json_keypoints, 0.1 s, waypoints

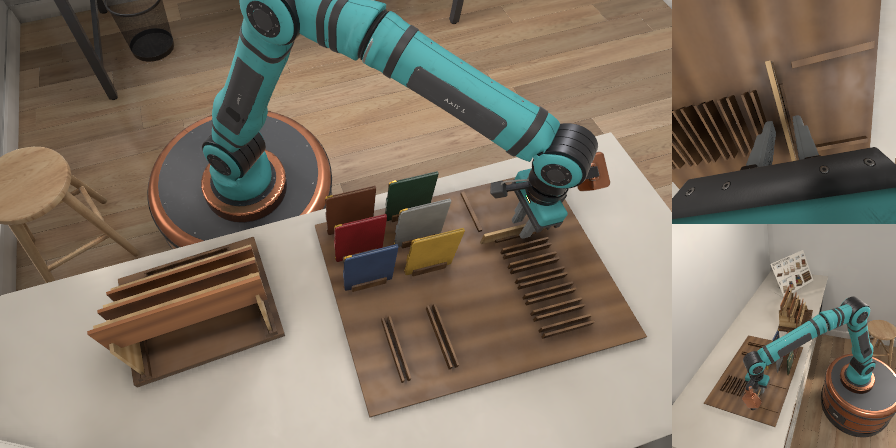R 720 406 48, 0 0 -100, -97 22 0, 26. Base. Camera 998 -154 930, -45 23 -86, 47 88 -1
{"arm": {"points": [719.6, 406.2, 168.3, 742.4, 400.6, 48.4, 697.5, 410.9, 48.3]}, "base": [0.0, 0.0, 0.000]}

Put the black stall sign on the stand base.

{"arm": {"points": [720.6, 405.6, 156.6, 743.0, 399.9, 36.7, 698.2, 410.1, 36.6]}, "base": [-0.1, 0.0, 0.000]}
